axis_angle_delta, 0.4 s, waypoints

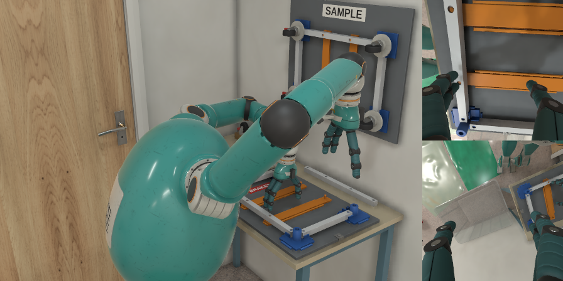R 366 -243 1191, 0 0 -100, 0 100 0, 126, tips 0 -75 146, 12 74 147, -12 74 147. L 360 140 868, -4 -1 -100, 93 35 -4, 120, tips 0 69 146, 12 -68 147, -12 -68 147. Base. Camera -162 -1238 1691, 18 91 -38, 98 -20 -3

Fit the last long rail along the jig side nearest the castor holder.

right position: 0.0 0.0 0.0
left position: 13.0 7.9 0.0; rotation: -0.25 -0.97 0.02 1.2; gripper: 12.0; thumb: 0.0 -0.1 0.0; index: 0.0 0.0 0.0; middle: 0.0 0.0 0.0
base: 0.0 0.0 0.0
